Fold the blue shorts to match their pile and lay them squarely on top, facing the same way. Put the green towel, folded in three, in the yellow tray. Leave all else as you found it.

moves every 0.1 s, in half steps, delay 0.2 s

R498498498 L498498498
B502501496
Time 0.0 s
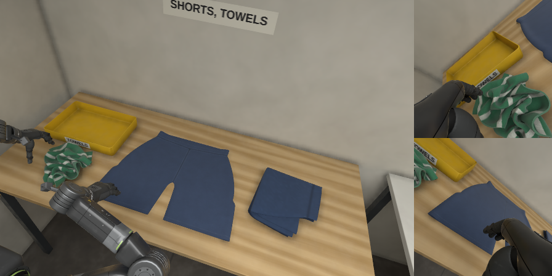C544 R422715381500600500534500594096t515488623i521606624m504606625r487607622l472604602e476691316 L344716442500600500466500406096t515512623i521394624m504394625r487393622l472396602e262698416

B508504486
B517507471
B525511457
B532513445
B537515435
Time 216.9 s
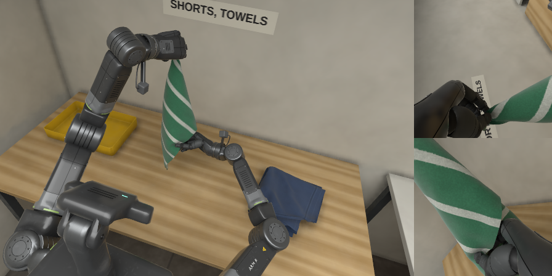C544 R488685430405522480480500598000t519546622i528555624m504554623r487552622l473554609e562692342 L483600446496548588401512489000t520453622i521440627m504451622r487450622l472449609e421642395

Ri501478491
Rt503530482i502478490
hold
hold
Rm500492496
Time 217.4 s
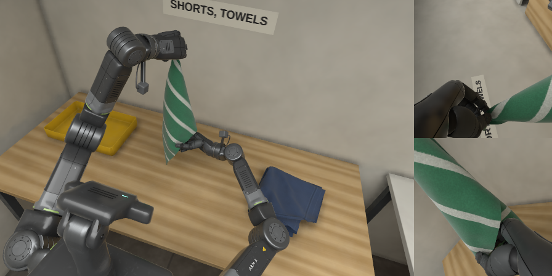C544 R488685430405522480480500598000t519547622i520557626m505554624r487552622l473554609e562692342 L483600446496548588401512489000t520453622i521440627m504451622r487450622l472449609e421642395

hold
hold
Rl500499500
hold
hold
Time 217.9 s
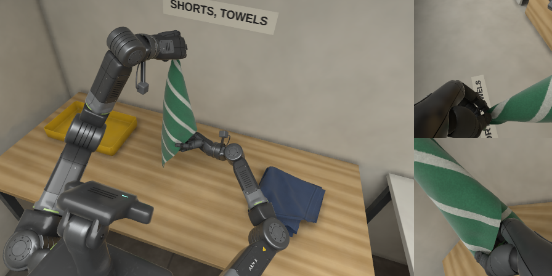C544 R488685430405522480480500598000t519547622i521558626m505554624r487552622l473554609e562692342 L483600446497548588401512489000t520453622i521440627m504451622r487450622l472449609e421642395

hold
hold
hold
hold
hold
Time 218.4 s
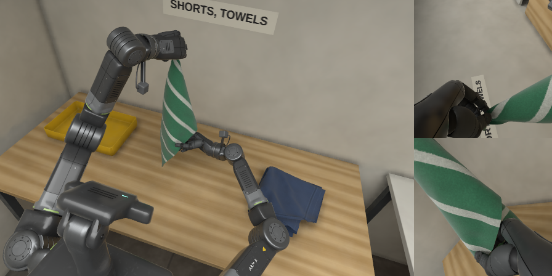C544 R488685430405522480480500598000t519547622i521558626m505554624r487552622l473553609e562692342 L483600446497548588401512489000t520453622i521440627m504451622r487450622l472449609e421642395

hold
hold
hold
hold
hold
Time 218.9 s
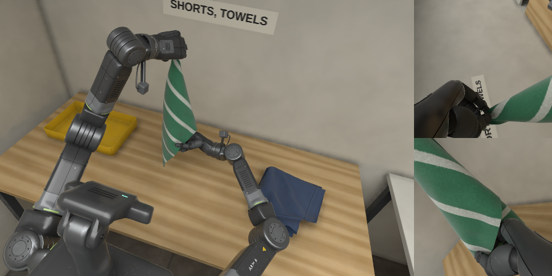C544 R488685430405522480480500598000t519547622i521558626m505554624r487552622l473553609e562692342 L483600446497548588401512489000t520453622i521440627m504451622r487450622l472449609e421642395

hold
hold
hold
hold
hold
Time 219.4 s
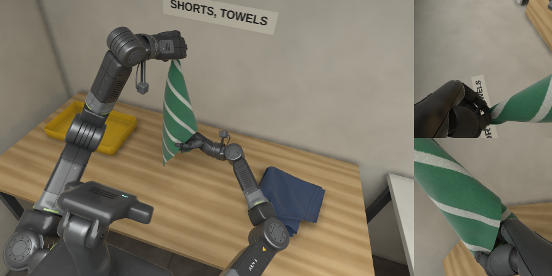C544 R488685430405522480480500598000t519547622i521558626m505554624r487552622l473553609e562692342 L483600446497548588401512489000t520453622i521440627m504451622r487450622l472449609e421642395

hold
hold
hold
hold
hold
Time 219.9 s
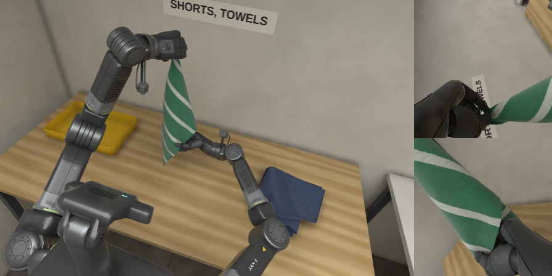C544 R488685430405522480480500598000t519547622i521558626m505554624r487552622l473553609e562692342 L483600446497548588401512489000t520453622i521440627m504451622r487450622l472449609e421642395

hold
hold
hold
hold
hold
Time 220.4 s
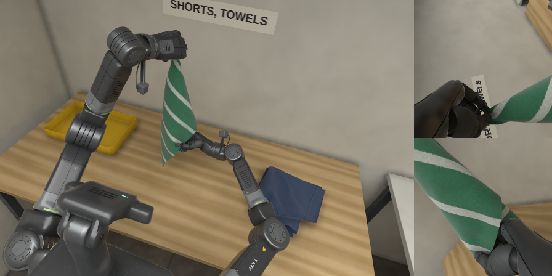C544 R488685430405522480480500598000t519547622i521558626m505554624r487552622l473553609e562692342 L483600446497548588401512489000t520453622i521440627m504451622r487450622l472449609e421642395

hold
hold
R499496494500502498500 L493498495496498497500
R502496490501504496500 L489498492495498495500
R504496489503506494500 L483498491493498493500
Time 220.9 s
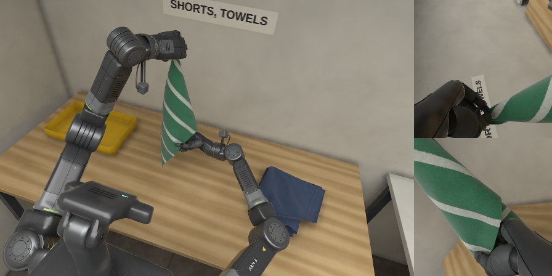C544 R488685430405522480480500598000t519547622i521558626m505554624r487552622l473553609e562692342 L483600446497548588401512489000t520453622i521440627m504451622r487450622l472449609e421642395

R504496489503506492500 L481500491491498492500
R504494487501506492500 L481502491492496490500
R504494487501508492500 L480502488490496490500
R505494485502508490500 L478502488490496488500
R505494483502508490500 L476502488488494488500e481504505
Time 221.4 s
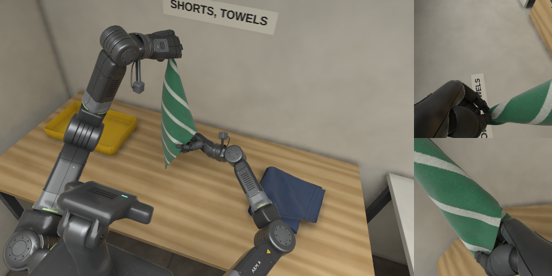C544 R489685427405528486485500599000t519547622i521558626m505554624r487552622l473553609e567689338 L479600444498555584403519486000t520453622i521440627m504451622r487450622l472449609e419643396

R505494483502510488500 L474504487488494488500e473500505
R505492483502510488500 L472502487486494487500
R506490481502510486500 L470504486486494485500
R504494478500510488500 L470506484486494485500
R504492480500512488500 L470506484488492486500
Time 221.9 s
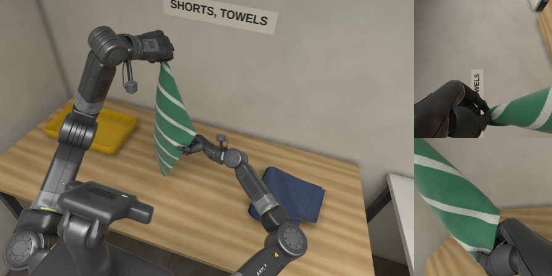C544 R490684424407536493493499600000t519547622i521558626m505554624r487552622l473553609e571684334 L474602441501563578406526479000t520453622i521440627m504451622r487450622l472449609e414643397

R504492480501512486500e516450479 L468506484486492485500
R504492478502510486500e514448478 L468508484487490483500
R504492476502510486500e512452476 L466508484487490483500
R504492476501512486500 L467508482489490484500
R502490478501512486500 L467508482489490482500
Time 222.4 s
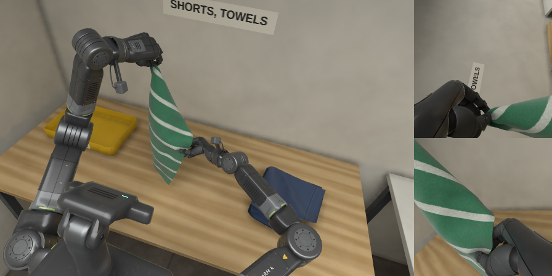C544 R492683419412547503502499600000t519547622i521558626m505554624r487552622l473553609e576672328 L466605438505571570412536469000t520453622i521440627m504451622r487450622l472449609e410647399

R500492478501510486500 L467510482489490482500
R500492478501510486500 L465510481491488482500
R500492476499510486500 L465510481491488482500e464518506
R500490476498510487500 L465510481491488482500e455510502
R498488475500510488500e495458483 L465510481491486482500e449508501
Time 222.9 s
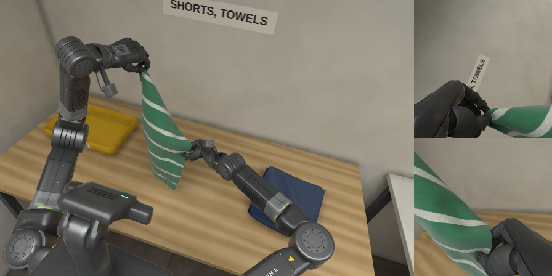C544 R493682414419557512512497599000t519547622i521558626m505554624r487552622l473553609e577660322 L458608433511576564422546458000t519453622i521440627m504451622r487450622l472449609e405652401

R500496478498512487500 L467516482491486482500e451512499
R500486478501510486500 L467510480491486482500e450504495
R498494477499510486500 L467516482491486484500e448508495
R498490477498510487500 L469512482491488484500e451502491
R496490477498510487500 L469512480491488484500e449506491
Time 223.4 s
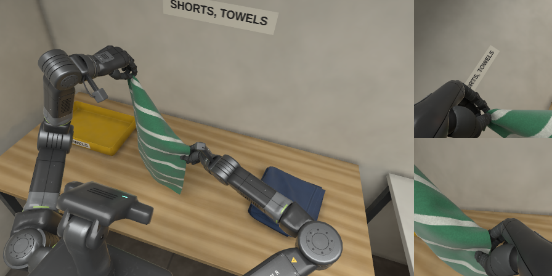C544 R494681409427566519521496598000t519547622i521558626m505553624r487552622l473553609e577650317 L449612429516579559436554445000t519453622i521440627m504451622r487450622l472449609e392655401

R498494477498510489500 L469516482491486484500e451506489
R498488479500508490500 L471512482493486484500e454498486
R498494479498508489500 L473514483492486486500e454502486
R497492481500508490500 L475512483492488486500e455496482
R497492481500506490500 L475512483492488486500e453496479
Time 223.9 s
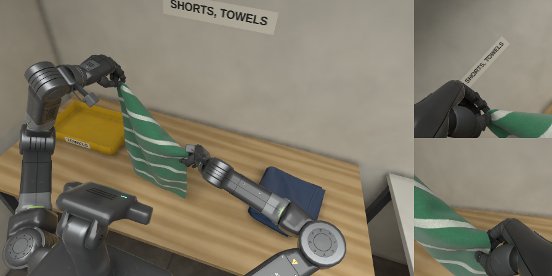C544 R493679404436573524529495595000t519547622i521558626m505553624r487552622l473553609e575644315 L441616425521581556452558434000t519453622i521440627m504451622r487450622l472449609e379656398

R497492481497506491500 L474512485492488488500e455498480
R497490481497506491500 L476510486492488488500e463496481
R497494483499506492500 L480512486492490488500e470504486
R499494486499506492500 L482510487494490491500e474502487
R499494486499506494500 L484508487495492493500e476498486
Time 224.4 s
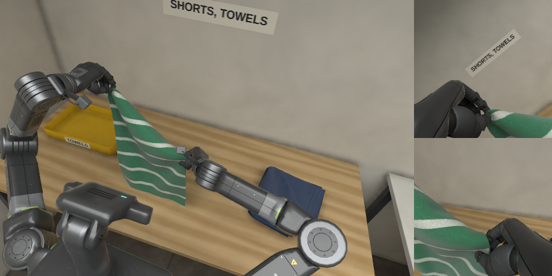C544 R493678400444579527535493593000t519547622i521558626m505553624r487552622l473553609e573639314 L435620421524582552466558426000t519453622i521440627m504451622r487450622l472449609e368655393

R498494487499504496500 L486506489495492493500e476498486
R498496489499502496500 L488506490495494493500e478502488
L493502493
hold
R501498496500502500500
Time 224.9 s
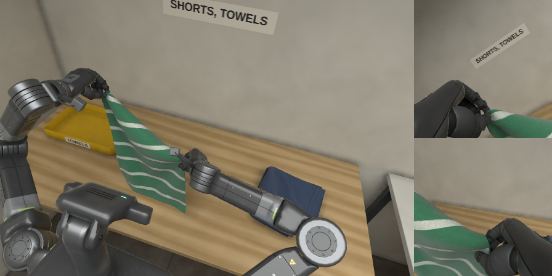C544 R493677397450582528538492592000t519547622i521558626m505553624r487552622l473553609e571636314 L431623419527582550476556421000t519453622i521440627m504451622r487450622l472449609e361655390

hold
hold
R500498498
hold
R502498498
